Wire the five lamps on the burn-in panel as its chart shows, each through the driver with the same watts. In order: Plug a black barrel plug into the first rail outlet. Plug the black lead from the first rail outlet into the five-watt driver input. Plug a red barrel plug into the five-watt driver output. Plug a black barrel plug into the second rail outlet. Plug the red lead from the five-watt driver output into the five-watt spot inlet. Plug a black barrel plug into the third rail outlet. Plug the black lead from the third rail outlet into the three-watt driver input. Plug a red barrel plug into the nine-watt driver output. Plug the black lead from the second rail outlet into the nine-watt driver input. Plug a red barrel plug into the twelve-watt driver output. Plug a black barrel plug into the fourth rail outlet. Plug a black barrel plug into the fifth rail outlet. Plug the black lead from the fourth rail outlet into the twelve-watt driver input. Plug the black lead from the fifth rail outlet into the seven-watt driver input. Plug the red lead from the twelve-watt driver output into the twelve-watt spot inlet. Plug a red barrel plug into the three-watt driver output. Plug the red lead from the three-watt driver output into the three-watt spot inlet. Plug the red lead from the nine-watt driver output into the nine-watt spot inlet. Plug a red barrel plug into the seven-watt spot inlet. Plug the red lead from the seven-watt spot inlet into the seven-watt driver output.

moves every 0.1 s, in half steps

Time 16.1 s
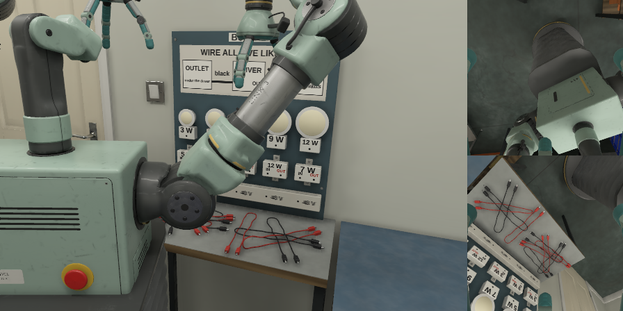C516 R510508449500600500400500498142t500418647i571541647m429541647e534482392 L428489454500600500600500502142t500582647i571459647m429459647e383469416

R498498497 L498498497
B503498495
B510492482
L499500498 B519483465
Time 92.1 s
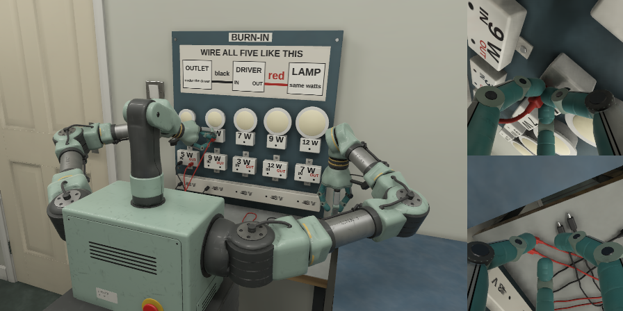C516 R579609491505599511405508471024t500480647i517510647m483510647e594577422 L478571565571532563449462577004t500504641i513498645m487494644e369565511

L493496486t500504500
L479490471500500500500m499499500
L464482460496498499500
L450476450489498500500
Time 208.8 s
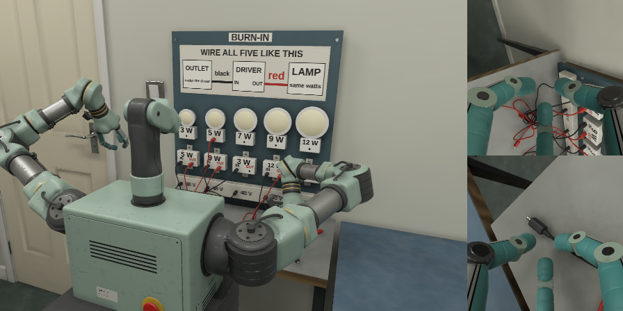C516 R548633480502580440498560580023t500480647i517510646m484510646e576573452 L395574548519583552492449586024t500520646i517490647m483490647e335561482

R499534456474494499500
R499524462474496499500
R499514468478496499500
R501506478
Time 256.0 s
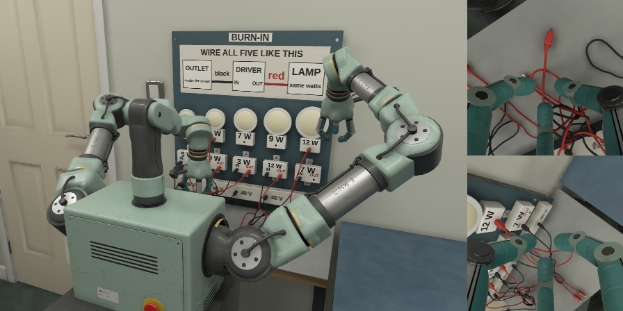C516 R574549491519583552473556421023t500481647i517510646m483510647e581534402 L468611505495599510404493528024t500520646i517490646m483490646e403537507

L450596493481452505500
L466578495486468503500
L480552497492482503500
hold
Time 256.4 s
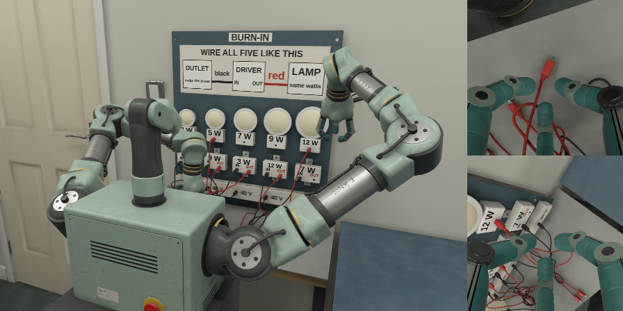C516 R574549491519583552473556421023t500481647i517510646m483510647e582534402 L463623505492600501401492511024t500520646i517490646m483490646e400546512

hold
L497500499
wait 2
L498508501500496500500
L496518501501492502500
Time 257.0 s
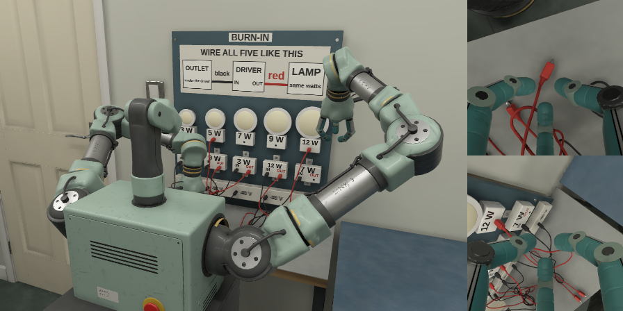C516 R574549491519583553473556421023t500481647i517510646m483510647e582534402 L463624505492600501401492510024t500520646i517490646m483490646e400547512

L496528501501490504500
L494532502499488504500
L494534502499488504500
L494534500499488504500
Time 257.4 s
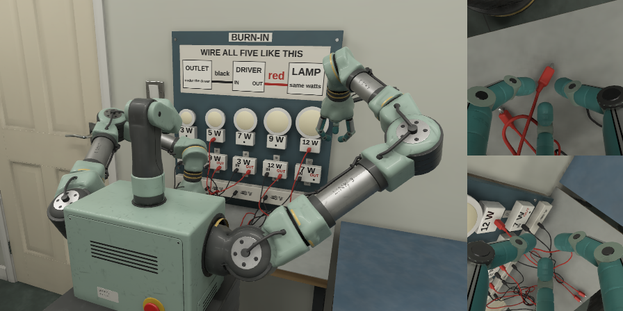C516 R574549491519583552473556421023t500481647i517510646m483510647e582534402 L462629505490599500401490504024t500520646i517490646m483490646e402550514

L493532498
L492528496501494502500
L492524495
L493520492
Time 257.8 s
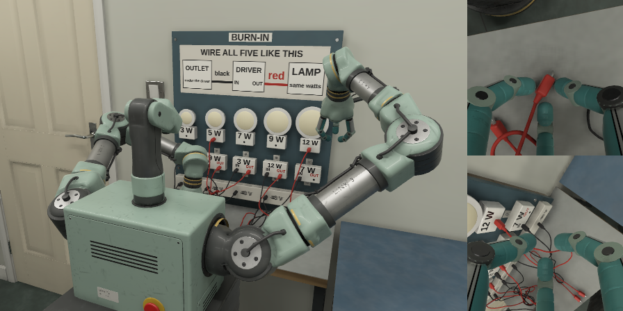C516 R574549491519583552473556421023t500481647i517510646m483510647e582534402 L462634505488599500401488500024t500520646i517490646m483490646e403553515

hold
hold
hold
Lt500496500i497502500m503502500
